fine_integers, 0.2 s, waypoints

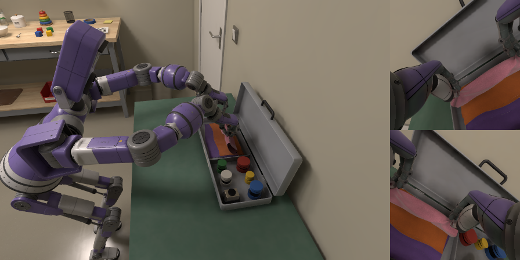R 745 -83 916, 13 0 -99, 99 0 13, 0, tips 15 40 123, 24 53 125, 6 54 124, -10 43 56. L 750 87 912, 13 0 -99, -99 0 -13, 0, tips 15 -41 123, 23 -52 125, 6 -52 124, -10 -43 56. Base. Camera 456 -856 1613, 13 76 -64, 99 -17 0
74536,-8267,91645,21550,21502,1459,0,1507,4049,12272,2394,5254,12514,565,5449,12439,-983,4299,5601,74951,8737,91218,-21542,21587,-1353,0,1536,-4134,12287,2335,-5167,12548,555,-5151,12395,-981,-4286,5625,0,0,0

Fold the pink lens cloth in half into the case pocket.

73981,-8286,91340,21674,21631,1126,0,1641,4727,12048,2279,4770,12279,554,5190,12326,-978,4217,5655,74526,8796,90815,-21672,21709,-1218,0,1644,-4876,12021,2208,-4647,12353,623,-4982,12280,-981,-4318,5662,9,-7,-1
